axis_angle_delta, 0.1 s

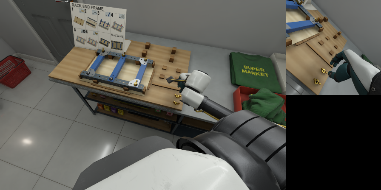R 337 -403 122, 0 0 -100, 85 -53 0, 20, tips 15 29 124, 23 65 125, 6 65 125, -10 40 66, -21 39 59. Base. Head -26 57. Camera 51 -36 709, 49 -23 -84, -44 -90 0

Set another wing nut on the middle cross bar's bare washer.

position: 0.1 -0.1 -0.8; rotation: 0.43 0.90 0.11 0.2; gripper: 2.0; thumb: 0.0 0.0 0.0; index: 0.0 0.0 0.0; middle: 0.0 0.0 0.0; ring: 0.0 0.0 -0.1; little: 0.0 0.0 0.0
